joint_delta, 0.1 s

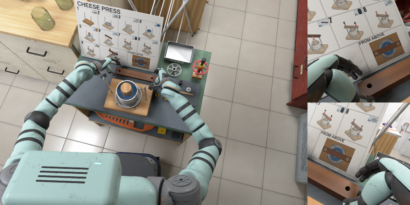R joints 35 34 -35 92 41 -57 81, 576 -126 45, 14 49 -86, 98 -17 6, 48, tips 13 9 105, 18 70 105, 4 70 105. L joints 48 29 -40 70 69 -48 42, 612 74 44, -5 -50 -87, -98 18 -5, 48, tips 13 -9 105, 18 -70 106, 3 -70 105. Torso joints 258. Base. Camera 132 -151 1069, 29 2 -96, 6 -100 0

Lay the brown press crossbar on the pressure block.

R498486493478480518493490t500505500i500495500m500495500 L496487496481493518483490t500494500i500504500m500505500 B500500500
